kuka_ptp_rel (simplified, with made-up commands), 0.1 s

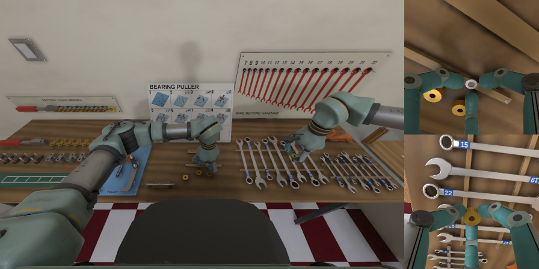R joints 115 66 -125 112 -112 89 -140, 440 -383 101, 0 0 -100, 92 -40 0, 19, tips 0 -17 146, 15 9 147, -16 9 146. L joints 74 10 -88 97 -143 111 21, 452 -25 10, 0 0 -100, 87 -49 0, 22, tips 0 19 133, 17 -9 133, -16 -9 133. Torso joints 330. Base. Head 0 46. Camera 121 -2 566, 69 0 -73, 0 -100 0

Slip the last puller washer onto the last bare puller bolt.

R: GRIP(4.2)
L: GRIP(21.9)
